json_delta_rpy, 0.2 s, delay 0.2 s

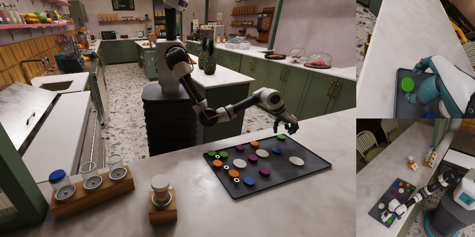R 543 -379 57, 0 0 -100, 98 -19 0, 55, tips 15 12 124, 24 81 126, 6 82 125, -10 40 66, -21 39 60. Base. Camera -47 -1124 580, 5 87 -48, 100 -7 -2

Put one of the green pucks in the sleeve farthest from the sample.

{"arm": {"position": {"x": 0.0, "y": 0.5, "z": -10.7}, "rotation": {"roll": -0.5, "pitch": 0.1, "yaw": 0.0}}}
